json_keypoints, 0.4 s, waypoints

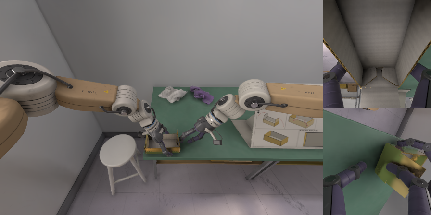R 421 -107 44, 0 54 -84, -31 80 51, 35, tips 0 -27 146, 0 24 146. L 416 -33 16, -1 -49 -87, 100 0 -1, 71, tips 0 46 146, 0 -41 147. Base. Camera 122 1 467, 79 1 -61, 1 -100 0
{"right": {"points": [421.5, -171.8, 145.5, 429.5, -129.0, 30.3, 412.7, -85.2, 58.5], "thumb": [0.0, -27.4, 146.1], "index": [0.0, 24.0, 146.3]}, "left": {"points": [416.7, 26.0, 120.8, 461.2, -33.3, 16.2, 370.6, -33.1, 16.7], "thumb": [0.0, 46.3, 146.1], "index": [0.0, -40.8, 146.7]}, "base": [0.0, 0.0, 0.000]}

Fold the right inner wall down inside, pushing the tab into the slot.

{"right": {"points": [421.4, -169.2, 144.1, 431.6, -132.8, 25.3, 410.5, -78.1, 59.7], "thumb": [0.0, -27.6, 146.0], "index": [0.0, 37.1, 148.2]}, "left": {"points": [416.0, 22.4, 122.6, 453.0, -37.8, 18.5, 377.5, -37.3, 18.8], "thumb": [0.0, 38.4, 146.0], "index": [0.0, -31.5, 146.4]}}
